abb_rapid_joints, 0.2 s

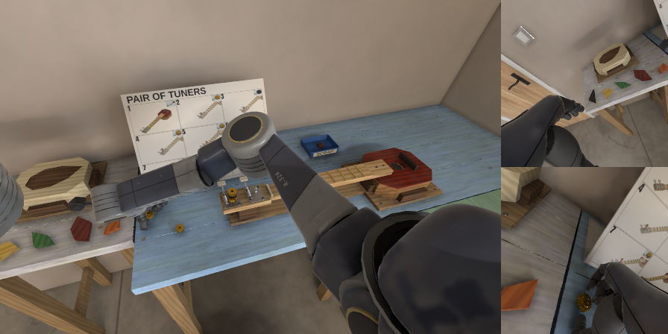R joints -1 86 -111 62 58 -75 105, 599 -11 796, 0 0 -100, 86 -51 0, 24, tips 17 20 107, 17 74 107, 6 44 74, -10 40 66, -21 39 60. L joints -17 110 71 105 -77 -102 -86, 424 390 1067, 0 0 -100, -100 0 0, 96, tips 15 12 123, 21 -106 124, 4 -106 125, -13 -107 122, -28 -104 102. Torso joints 505. Base. Camera 105 -43 1371, 62 -39 -68, -53 -85 0
T_ROB_R: MoveAbsJ [-0.7,86.2,-111.4,62.5,58.2,-75.5,105.3], vmax, fine, tool0;
T_ROB_R: g_MoveTo 23.9;
T_ROB_R: Set_thumb [16.5,19.7,106.6];
T_ROB_R: Set_index [16.8,73.8,107.1];
T_ROB_R: Set_middle [6.4,43.6,74.4];
T_ROB_R: Set_ring [-10.0,39.9,65.9];
T_ROB_R: Set_little [-21.2,38.8,60.1];
T_ROB_L: MoveAbsJ [-16.6,110.0,71.1,104.8,-76.8,-102.0,-86.1], vmax, fine, tool0;
T_ROB_L: g_MoveTo 96.0;
T_ROB_L: Set_thumb [15.1,12.0,123.1];
T_ROB_L: Set_index [21.1,-105.7,124.2];
T_ROB_L: Set_middle [4.0,-106.2,125.3];
T_ROB_L: Set_ring [-12.5,-106.9,121.6];
T_ROB_L: Set_little [-28.1,-104.4,102.2];
Set_torso [504.6];
Set_base [0.0,0.0,0.0];

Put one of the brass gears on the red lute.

T_ROB_R: MoveAbsJ [-0.7,86.1,-111.4,62.6,58.2,-75.4,105.4], vmax, fine, tool0;
T_ROB_R: g_MoveTo 22.6;
T_ROB_R: Set_thumb [16.5,22.2,106.7];
T_ROB_R: Set_index [16.8,71.9,107.8];
T_ROB_R: Set_middle [6.4,43.6,74.5];
T_ROB_R: Set_ring [-10.1,40.0,66.0];
T_ROB_R: Set_little [-20.9,38.7,60.0];
